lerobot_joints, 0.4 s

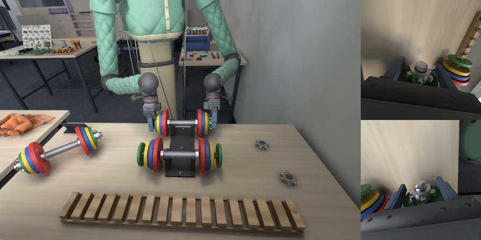R joints -2 12 -24 118 4 -104 134, 551 -134 864, 16 -6 -98, -94 31 -17, 74. L joints 5 31 -36 114 12 -65 117, 649 140 866, 57 -19 -80, 76 -25 60, 74. Torso joints 912. Base. Camera 1212 -159 1365, -78 19 -59, 26 96 -3
{"right_j1.pos": -1.9, "right_j2.pos": 12.5, "right_j3.pos": -23.6, "right_j4.pos": 117.9, "right_j5.pos": 3.5, "right_j6.pos": -103.7, "right_j7.pos": 134.5, "right_grip.pos": 67, "left_j1.pos": 5.3, "left_j2.pos": 30.9, "left_j3.pos": -35.5, "left_j4.pos": 114.4, "left_j5.pos": 12.4, "left_j6.pos": -64.6, "left_j7.pos": 116.6, "left_grip.pos": 67, "t1.pos": 911.7, "forward.pos": 0.0, "left.pos": 0.0, "turn_left.pos": 0.0}

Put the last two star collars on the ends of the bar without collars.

{"right_j1.pos": -1.8, "right_j2.pos": 12.4, "right_j3.pos": -23.2, "right_j4.pos": 117.9, "right_j5.pos": 4.3, "right_j6.pos": -104.3, "right_j7.pos": 134.2, "right_grip.pos": 67, "left_j1.pos": 4.9, "left_j2.pos": 31.0, "left_j3.pos": -35.5, "left_j4.pos": 114.5, "left_j5.pos": 11.9, "left_j6.pos": -63.3, "left_j7.pos": 116.4, "left_grip.pos": 67, "t1.pos": 911.7, "forward.pos": 0.0, "left.pos": 0.0, "turn_left.pos": 0.0}
